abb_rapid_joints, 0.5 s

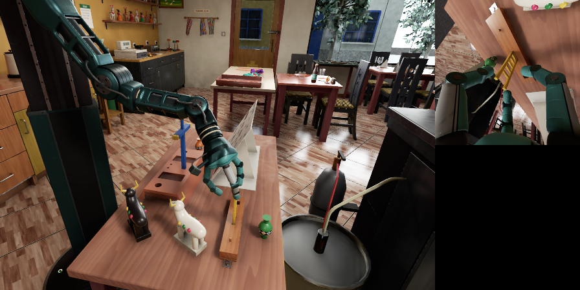R joints -45 31 54 -44 -50 -96, 525 371 147, 23 26 -94, -96 24 -17, 57, tips 0 -37 152, 32 18 153, -31 18 152. Torso joints 834. Base. Camera 980 38 558, -76 48 -44, 52 86 3
MoveAbsJ [-45.5,30.7,53.5,-44.4,-49.9,-96.4], vmax, fine, tool0;
g_MoveTo 56.6;
Set_thumb [0.0,-36.9,152.1];
Set_index [31.9,18.4,152.9];
Set_middle [-31.3,18.1,152.3];
Set_torso [833.9];
Set_base [0.0,0.0,0.0];

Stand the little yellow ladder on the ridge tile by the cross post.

MoveAbsJ [-45.5,31.6,48.3,-47.3,-46.9,-92.1], vmax, fine, tool0;
g_MoveTo 56.9;
Set_thumb [0.0,-36.7,152.1];
Set_index [32.0,18.2,152.8];
Set_middle [-31.5,18.0,152.2];
Set_base [-0.2,0.0,0.0];
